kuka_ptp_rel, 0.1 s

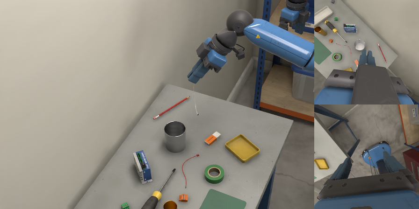R joints -26 18 97 0 -115 -136, 488 -17 215, 1 0 -100, -32 -95 -1, 94. L joints 8 25 86 -17 -78 26, 684 364 263, 50 35 -79, 58 -82 0, 5. Torso joints 845. Camera 218 1340 1191, 38 -61 -69, -88 -47 -7

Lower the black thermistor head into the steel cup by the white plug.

L: PTP_REL {A1 1.34, A2 1.72, A3 -2.91, A4 0.56, A5 1.73, A6 -0.91}
L: GRIP(5.0)
